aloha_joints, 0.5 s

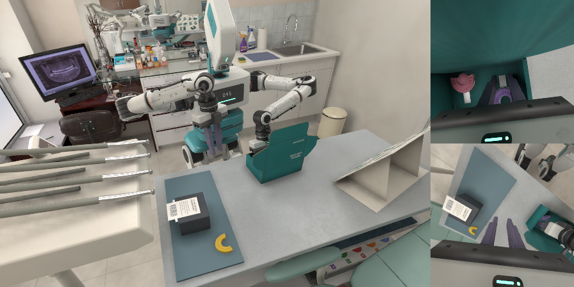R joints 119 50 -89 107 108 -100 -134, 433 -216 217, 15 4 -99, -23 97 0, 26. L joints 100 18 -103 105 -100 75 -97, 469 21 18, 29 -3 -96, -10 -99 0, 31. Torso joints 301. Base. Camera 1064 -528 742, -73 36 -58, 47 88 -4
[1.749, 0.320, -1.799, 1.829, -1.751, 1.313, -1.698, 0.24, 2.076, 0.871, -1.551, 1.865, 1.893, -1.747, -2.339, 0.21, 0.301, 0.000, 0.000, 0.000]

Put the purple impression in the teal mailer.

[1.819, 0.336, -1.736, 1.852, -1.665, 1.377, -1.713, 0.24, 2.076, 0.871, -1.551, 1.865, 1.893, -1.747, -2.339, 0.21, 0.301, 0.000, 0.000, 0.000]
